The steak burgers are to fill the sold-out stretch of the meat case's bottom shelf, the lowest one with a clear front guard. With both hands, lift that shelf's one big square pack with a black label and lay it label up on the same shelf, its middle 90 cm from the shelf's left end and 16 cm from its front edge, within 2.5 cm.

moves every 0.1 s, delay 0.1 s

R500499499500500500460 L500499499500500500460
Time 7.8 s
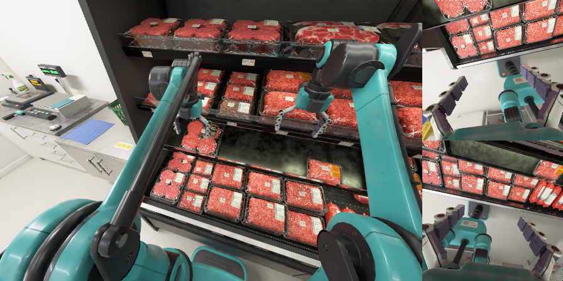C544 R577585351500600500596500471116e552555255 L479599362500600500596500472116e460551258

R496505500502497498460 L495504500502503501460
R489514502505493496460 L488512503506507502460
R479527506508489493500 L477524508510512503460
R470539510510485490460 L466535513514515504460
R463547514512483489460 L459542517516517504460
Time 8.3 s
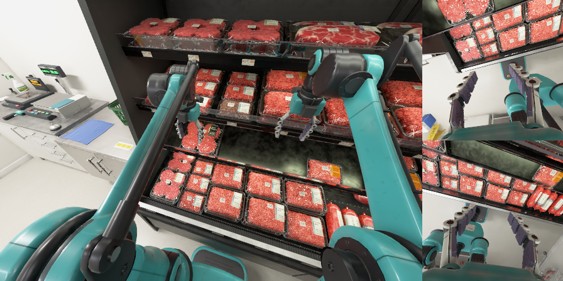C544 R574591353505600505598497478068e550554250 L475603364498600506593504464076e460551255

R460551518512482488460 L456545522517518505460
R459552521513482489460 L456545526517518505460
R459551524513482489470 L456544529517519506500
R458550526513481489500 L457543532517519506460
R458549527513481489500 L458542534517519506460
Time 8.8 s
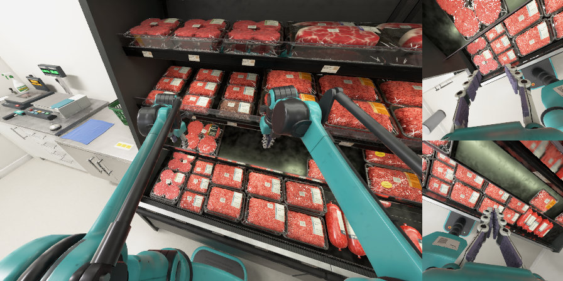C544 R559611361517596524598482501000e546552239 L459621374497596528581519445046e460552249

R458547529512481489500 L459541537517518506464
R459546531512482489500 L460539539517518506500
R460545534512482489500 L461538541517518506500
R460544536513482489500 L463537543517519506500
R461543538513481489500 L465536546517519506500
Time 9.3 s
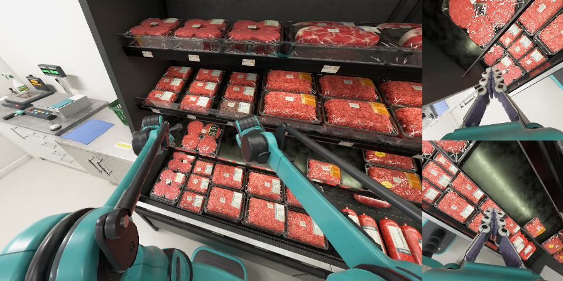C544 R541632376523586546590463522000e543552244 L442640391501586551562540432000e460551260

R461541540513481489500 L466535548517519506500
R463540543513481489500 L469534550517518505500
R464539545513481489500 L471533552517518505500
R466538547512481489500 L474532554517518505500
R468536549512482489500 L477531555517519505500
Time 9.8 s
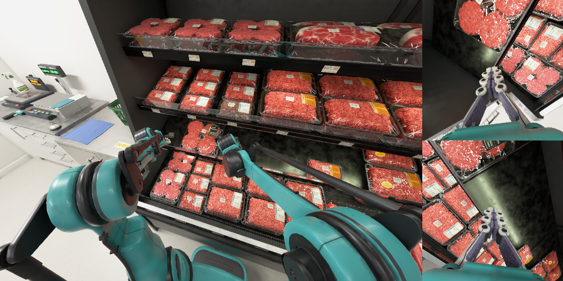C544 R528647391522574564577447534000e539555257 L431652409510574566543557430000e454554277

R470535551512482489500 L481530557517519505500
R472534554513482489500 L485530558517519505500
R475533556513481488500 L490530560517518505500
R479532558513481488500 L496529560517518505500
R483529556513481488500 L502527557518519505500
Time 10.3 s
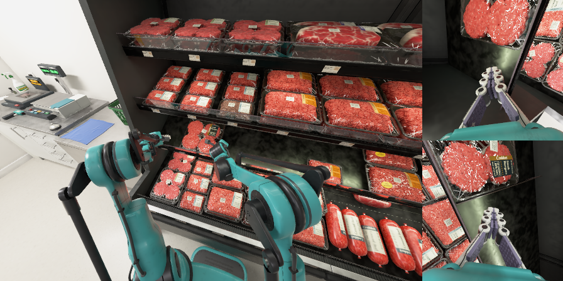C544 R516662412515559580558430541000e532566277 L424665431524559577521574436000e442567302

R489525552512482489500 L507523551518519505500
R494519543511483490500 L510518542516517505500
R497513534510486492500 L511513532513514504500
R500507522507490494500 L510507520509510503500
R502503512 L507503510
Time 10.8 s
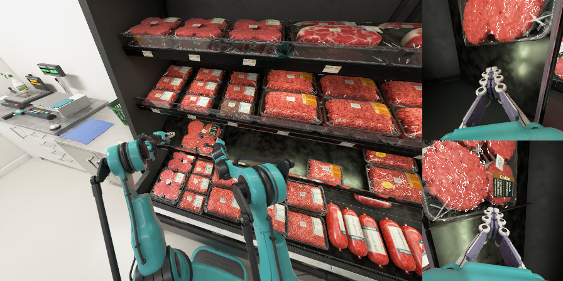C544 R511671430503544590537416540000e530580293 L427674449539545581503587451000e434585319

hold
L502498500
hold
hold
hold
hold
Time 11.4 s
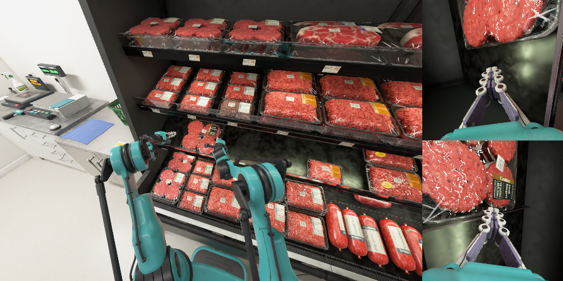C544 R512672432501542591534415540000e530583296 L428675452541543581500588453000e433589322

R501497498 L501496498
R501496498
R501496498 L501496498
hold
hold
hold
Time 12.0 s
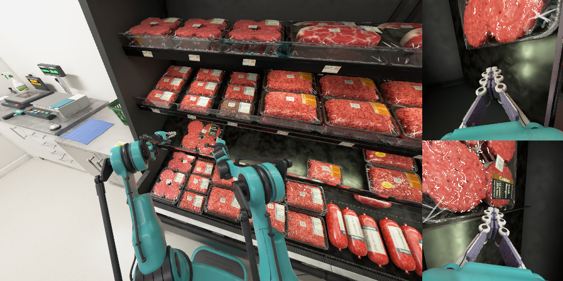C544 R512672432501543590534415540000e530583296 L428674451541543581500588453000e433589322

R503508504 L507502509
R504518509 L513507520
R506524512 L520513532
R504522512 L523517538
R497514509 L522517537
R488506506 L521514534
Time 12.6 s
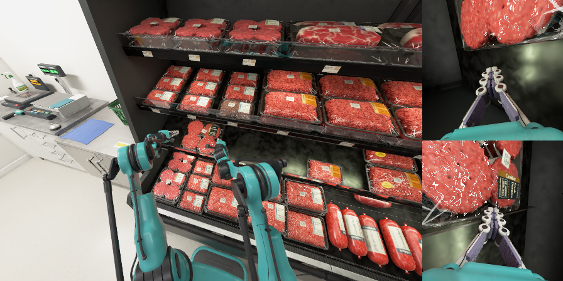C544 R513678436501543591534415540000e530588300 L432678460541543581500588453000e435595327

R481505509 L517513529
R475505511 L514511524
R475505510 L507508516
R480504509
R491498503
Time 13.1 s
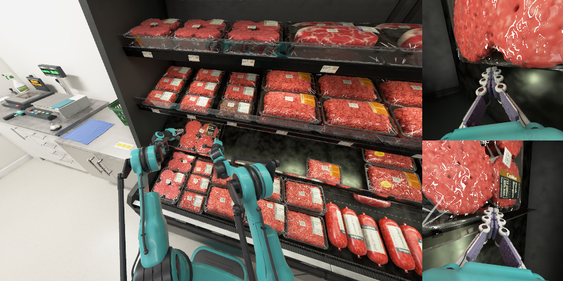C543 R507678439501542591535415539000e527591303 L438683472541543581500588453000e437605335

R503493497
R518493491
R529494486
R528495484
R518496489
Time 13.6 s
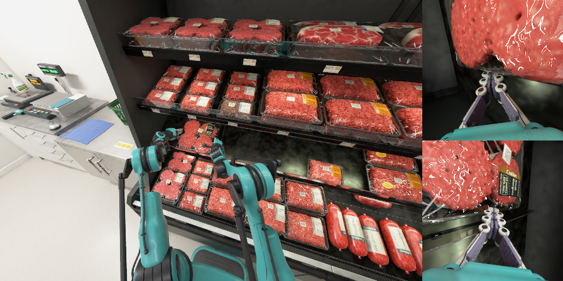C544 R509678436501543591534415540000e529589300 L439684471541543581501588453000e438605333

L501498498
R502498499 L499499500
hold
hold
L501497498
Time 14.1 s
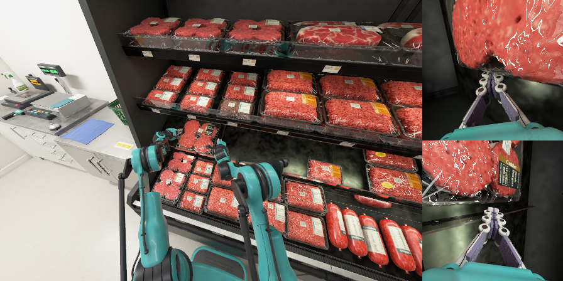C544 R513677434501543590534415540000e531587299 L439684471541543581500588453000e438605333

R501498498
R501498498 L501498498
L501497498
R501498498
L501497498
hold
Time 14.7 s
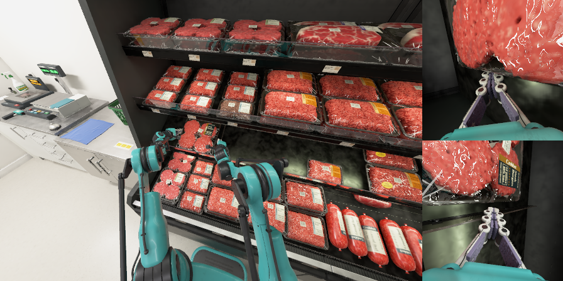C544 R514677434501543590534415540000e530587299 L439684471541543581500588453000e438605333

hold
R501504510
R501509521 L501498498
R501514531
R500516534
R500514531
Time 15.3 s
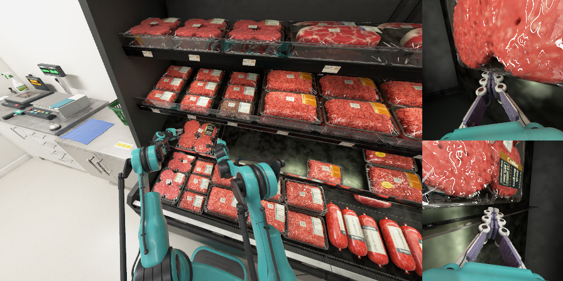C544 R514680441501543590534415540000e530594304 L439684471541543581500588453000e438605333

R500512526 L501498498
R498507518 L505497496
R495503511 L509497495
R493499505 L512497495
R491496502 L514496495
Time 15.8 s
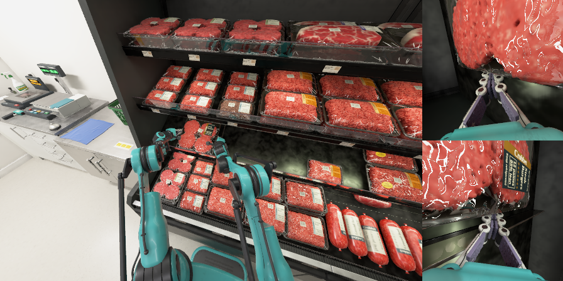C544 R513685449501543590534415540000e530600307 L439684471540543581501588453000e438604333

R491488500 L515489494
R490478499 L514480493
R489464495 L513465489
R486453489 L511454485
R485449485 L509450482
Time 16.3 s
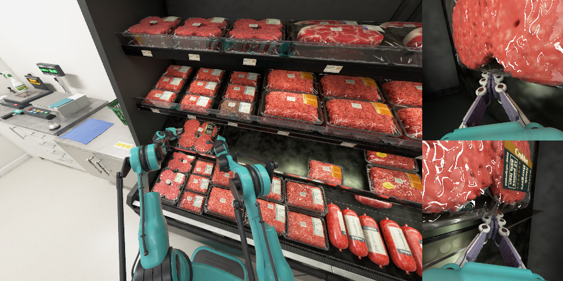C544 R514682449501543590534415540000e531598305 L440681469539543581501588453000e439600330

R484452485 L509453482
R486465489 L510466487
L512479491
hold
hold
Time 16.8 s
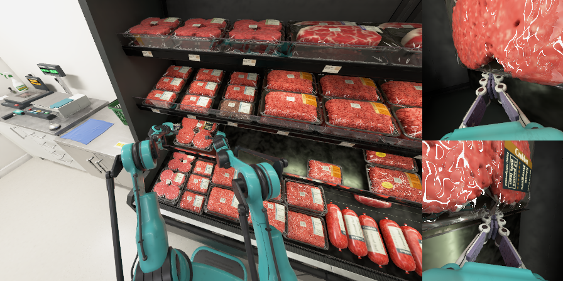C544 R513668445501543590534415540000e531588299 L438666465539543581500588453000e440590325

hold
hold
R497493495 L519494494
R507493493 L527495492
R521494490 L540495489
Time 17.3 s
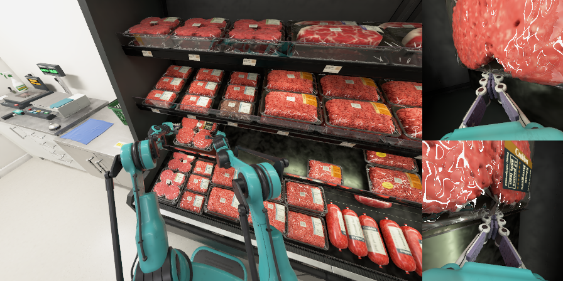C544 R513667444501543590534415540000e532586298 L439666465540543581501588453000e441589324

R533494487 L552495485
R545494483 L564495481
R554494480 L573495477
R560495479 L579495475
R563494478 L582495474
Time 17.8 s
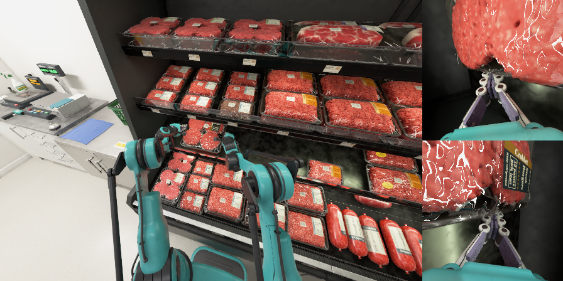C544 R528667440501543590534415540000e538583296 L454666461540543581501589453000e447584322

R564495478 L583495474
R564495478 L583495474
R564495478 L582495474
R564495478 L582495474
R564495478 L582495474
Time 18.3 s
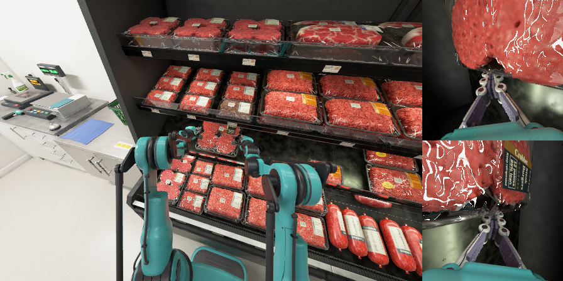C544 R555667432500543590534415540000e550578293 L481666453539543581500589454000e458578318

R564495478 L582495474
R564495478 L582495473
R564496478 L582495473
R564496479 L582495473
R564496479 L582495473
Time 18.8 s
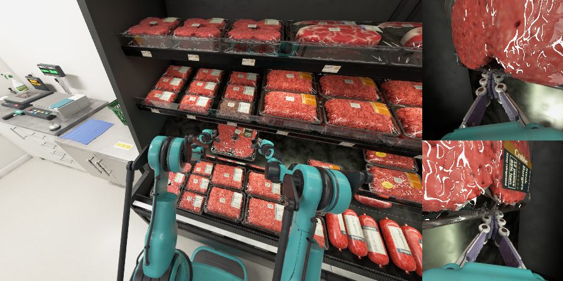C544 R583667424501543590534415540000e561576289 L509666445540543581500588453000e470575315

R563496479 L582495473
R562496479 L581495474
R559496479 L578495474
R555496481 L574495476
R550497483 L568497478
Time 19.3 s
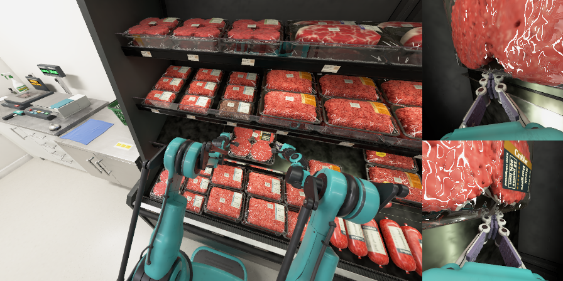C544 R613667415501543590534415540000e575578285 L539666436540543581500588453000e484576311

R545499486 L563499480
R538503489 L557503483
R533507492 L551507486
R527512495 L545511489
R522516499 L540515492
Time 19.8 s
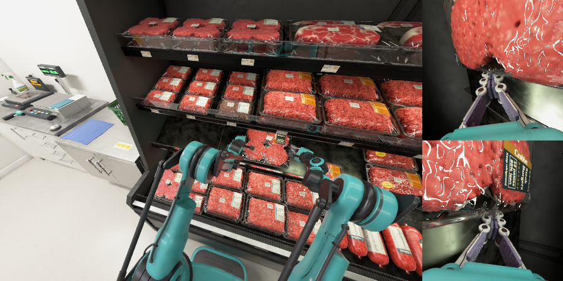C544 R631669410501543590534415540000e583581284 L557668431540543581500588453000e491578310

R516520502 L534519495
R511522504 L529522497
R505523505 L523522499
R500521506 L517520500
R496518506 L512517500
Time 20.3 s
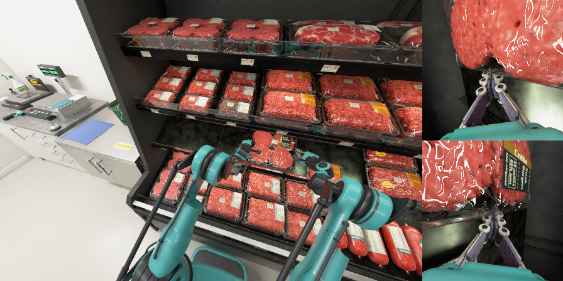C544 R642678410501542591534415540000e590590287 L568677431540543581500588453000e498586313

R494514506 L509513500
R492508504 L507507499
hold
hold
hold
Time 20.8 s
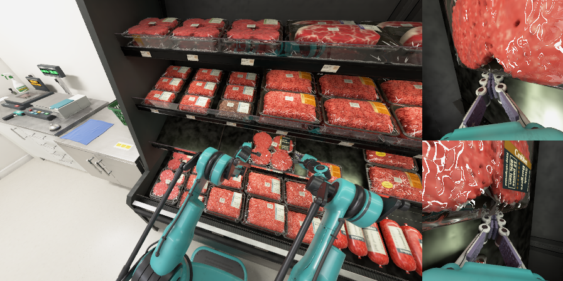C544 R644685411501542591534415539000e592596290 L570684433540543581500588453000e500592317

hold
R497496500 L499497499
R503494496 L492496499
R505489485 L486490490
R505482471 L479483478
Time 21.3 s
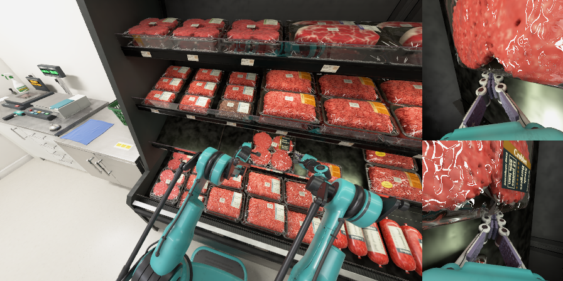C544 R644684411500543591534415540000e592596290 L569683433541543581500588453000e500592317

R504475454 L474474463
R502467443 L470467451
R501462435 L468462445
R500459433500500500540 L466460442500500500540
R500458433500500500540 L466459442500500500540
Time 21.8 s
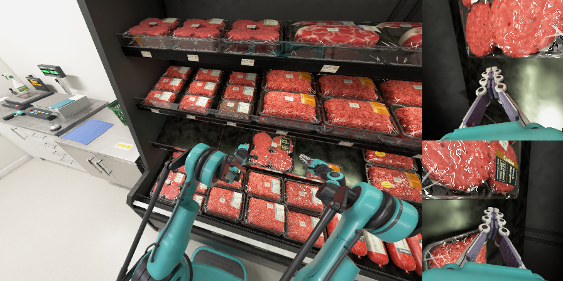C544 R646674393501543590535415540000e592585281 L559673418541543581500588453000e495579309

R500459435500500500540 L467459443500500500540
R500461440500499500540 L470461447500500500540
R499465448500499500540 L474466454500500500540
R499475465500499500540 L482476469500500500540
R499486481500500500540 L489487483500500500540
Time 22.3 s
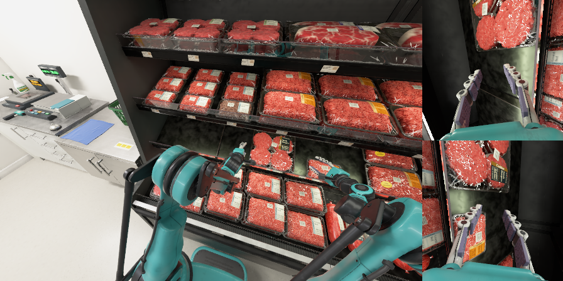C543 R647660370501543590534415540055e586569265 L548659397541543581500588453065e484562291

R499494493501500500540 L495495494500500500539
R500498499501500500529
hold
R498497499500500500500
hold
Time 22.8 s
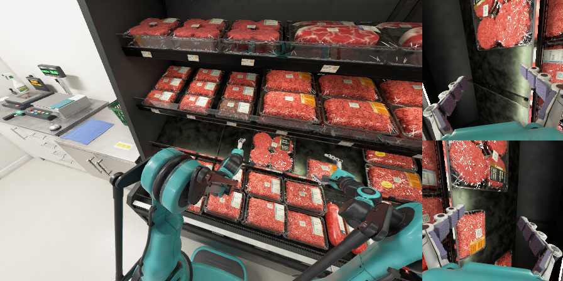C544 R647658367500542591535415539116e585567261 L546657395541543581500588453116e481560287

R498498499
L499498500
hold
R498498500
R497498500
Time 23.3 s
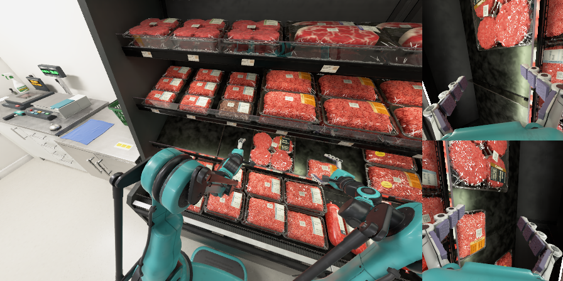C544 R647658367500542591535415540116e585567261 L546657395541543581500588453116e481560287

hold
hold
hold
hold
hold
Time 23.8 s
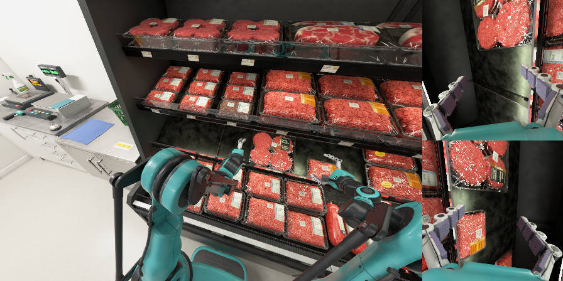C544 R647658367500542591535415540116e585567262 L546657395541543581500588453116e481560287

hold
hold
hold
hold
hold
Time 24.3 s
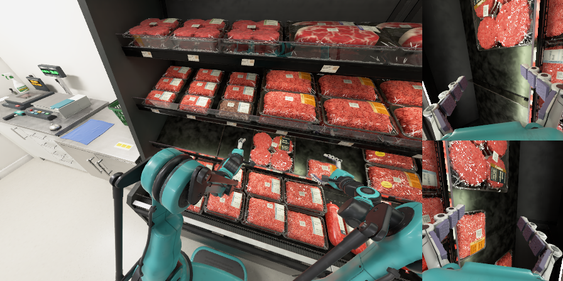C544 R646658367500542591535415540116e585567262 L546657395541543581500588453116e481560287

done
